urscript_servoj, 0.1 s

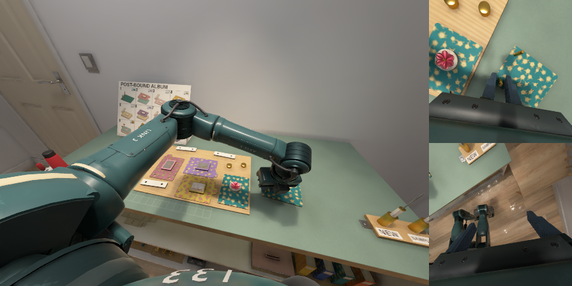R joints 15 126 0 120 129 -87 24, 304 -373 251, 0 0 -100, 0 -100 0, 110. L joints 91 14 -101 96 -107 87 114, 472 31 28, 26 16 -95, 50 -86 -1, 19. Torso joints 309. Base. Head 29 36. Camera 106 42 452, 71 39 -59, 49 -87 0
servoj([0.2581, 2.2003, 0.0021, 2.0921, 2.2431, -1.5099, 0.4162]) # right
rq_move(0) # right
servoj([1.5803, 0.2501, -1.7626, 1.6776, -1.8681, 1.5100, 1.9922]) # left
rq_move(211) # left
set_torso([0.309])
set_base([0.000, 0.000, 0.0000])
set_head([0.5074, 0.6287])

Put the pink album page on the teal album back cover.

servoj([1.5809, 0.2492, -1.7636, 1.6774, -1.8687, 1.5120, 1.9916]) # left
rq_move(184) # left
set_base([0.000, 0.000, 0.0002])
